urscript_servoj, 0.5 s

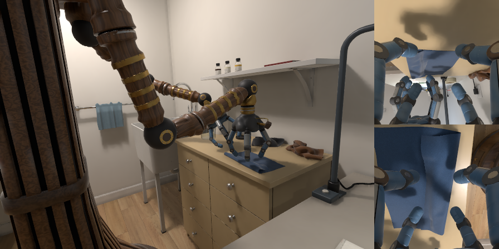R joints -21 13 21 101 -5 -112 -132, 617 -214 198, 0 0 -100, -64 77 0, 82, tips 0 -51 179, 51 0 179, 0 51 179, -50 0 179. L joints 39 62 -108 88 88 -39 -93, 673 -33 214, 7 -64 -76, 72 56 -41, 90, tips 0 55 179, 55 0 179, 0 -55 179, -55 0 179. Torso joints 463. Base. Camera 0 -781 494, 48 86 -18, 86 -50 -7
servoj([-0.3613, 0.2276, 0.3676, 1.7576, -0.0869, -1.9627, -2.3001]) # right
rq_move(148) # right
set_thumb([0.000, -0.051, 0.179]) # right
set_index([0.051, 0.000, 0.179]) # right
set_middle([0.000, 0.051, 0.179]) # right
set_ring([-0.050, 0.000, 0.179]) # right
servoj([0.6848, 1.0869, -1.8787, 1.5372, 1.5379, -0.6852, -1.6209]) # left
rq_move(138) # left
set_thumb([0.000, 0.055, 0.179]) # left
set_index([0.055, 0.000, 0.179]) # left
set_middle([0.000, -0.055, 0.179]) # left
set_ring([-0.055, 0.000, 0.179]) # left
set_torso([0.463])
set_base([0.000, 0.000, 0.0000])

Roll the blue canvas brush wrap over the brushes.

servoj([-0.3656, 0.1982, 0.3715, 1.7667, -0.0764, -1.9450, -2.2618]) # right
set_ring([-0.051, 0.000, 0.179]) # right
set_base([0.000, 0.000, -0.0001])
